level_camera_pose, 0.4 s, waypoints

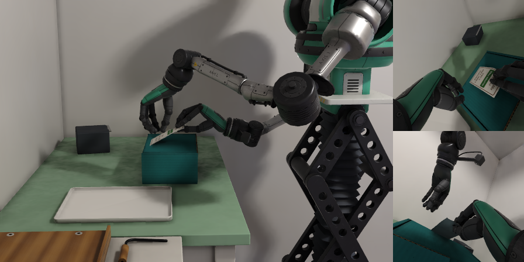R -48 317 1472, -93 36 -1, -36 -93 4, 0, tips 15 39 124, 22 49 125, 4 50 126, -12 45 121, -27 49 110. L -103 305 1387, 4 100 4, 91 -2 -42, 4, tips 15 -38 124, 21 -57 126, 4 -56 125, -12 -57 122, -28 -59 109. Base. Camera 460, 0 22 98, 100 0 0
R488579618407536499464407504000t500500500i500500500m500500500r500500500l500500500 L474576597504600504591498458004t500500500i500500500m500500500r500500500l500500500 B500500500

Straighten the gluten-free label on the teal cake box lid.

R490585618407537499463407503000t502515494i499494498m500496498 L474579612502600505591500458004t500501500i500499500l500499500
